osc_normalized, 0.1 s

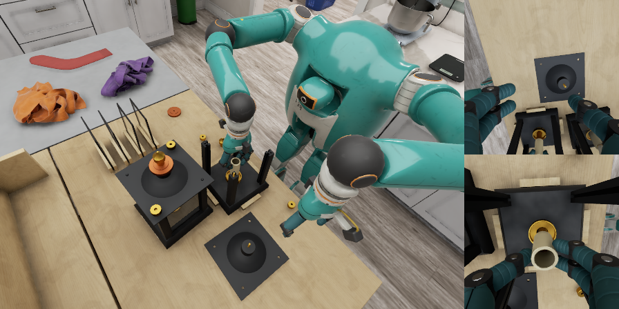R 487 1 127, -2 1 -100, -100 1 2, 22, tips 0 -18 145, 12 21 146, -12 21 146. L 536 280 267, 0 0 -100, 98 -20 0, 64, tips 0 42 146, 12 -40 147, -12 -40 147. Base. Camera 805 316 770, -41 -43 -80, -78 62 7

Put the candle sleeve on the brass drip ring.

[0.001, 0.000, -0.060, 0.000, 0.000, 0.000, 0.88, 0.000, 0.000, 0.000, 0.000, 0.000, 0.000, 0.000, 0.000, 0.000, 0.000, 0.000, 0.000, 0.000, 0.000, 0.000, -0.02, 0.000, 0.000, 0.000, 0.000, 0.000, 0.000, 0.000, 0.000, 0.000, 0.000, 0.000, 0.000]
